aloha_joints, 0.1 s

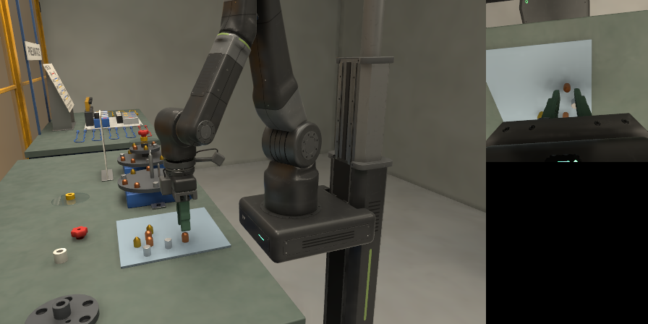R joints -24 27 120 0 34 24, 367 66 54, 0 0 -100, 0 100 0, 26. Torso joints 480. Base. Camera 503 847 417, -33 -90 -27, -94 34 -2
[-0.420, 0.471, 2.087, -0.001, 0.589, 0.422, 0.24, 0.480, 0.000, 0.000, 0.000]

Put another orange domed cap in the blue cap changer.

[-0.420, 0.481, 2.088, -0.002, 0.578, 0.422, 0.24, 0.480, 0.000, 0.000, 0.000]
